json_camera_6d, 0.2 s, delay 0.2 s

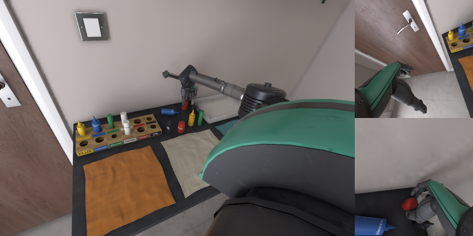R 41 -93 862, -8 77 63, 29 -58 76, 42, tips 15 18 125, 24 75 125, 7 75 126, -10 41 66, -22 39 59. L -385 150 289, -8 77 63, 77 46 -45, 96, tips 15 12 123, 21 -106 124, 4 -106 125, -13 -107 122, -28 -104 102. Base. Head -50 35. Camera 523, 8 -77 -63
{"right": {"position": [0.041, -0.093, 0.862], "rotation": [-0.954, -0.243, 0.173, 0.286, -0.585, 0.759], "gripper": 0.042, "thumb": [0.015, 0.018, 0.125], "index": [0.024, 0.075, 0.125], "middle": [0.007, 0.075, 0.126], "ring": [-0.010, 0.041, 0.066], "little": [-0.022, 0.039, 0.059]}, "left": {"position": [-0.385, 0.150, 0.289], "rotation": [0.638, -0.446, 0.627, 0.765, 0.455, -0.455], "gripper": 0.096, "thumb": [0.015, 0.012, 0.123], "index": [0.021, -0.106, 0.124], "middle": [0.004, -0.106, 0.125], "ring": [-0.013, -0.107, 0.122], "little": [-0.028, -0.104, 0.102]}, "base": [0.000, 0.000, 0.000], "head": [-0.878, 0.618]}

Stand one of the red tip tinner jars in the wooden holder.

{"right": {"position": [0.041, -0.093, 0.862], "rotation": [-0.954, -0.243, 0.173, 0.287, -0.585, 0.759], "gripper": 0.027, "thumb": [0.015, 0.027, 0.125], "index": [0.024, 0.068, 0.125], "middle": [0.007, 0.067, 0.126], "ring": [-0.010, 0.041, 0.065], "little": [-0.021, 0.039, 0.059]}, "left": {"position": [-0.385, 0.150, 0.290], "rotation": [0.638, -0.446, 0.627, 0.765, 0.455, -0.455], "gripper": 0.096, "thumb": [0.015, 0.012, 0.123], "index": [0.021, -0.106, 0.124], "middle": [0.004, -0.106, 0.125], "ring": [-0.013, -0.107, 0.122], "little": [-0.028, -0.104, 0.102]}, "base": [0.000, 0.000, 0.000], "head": [-0.877, 0.618]}
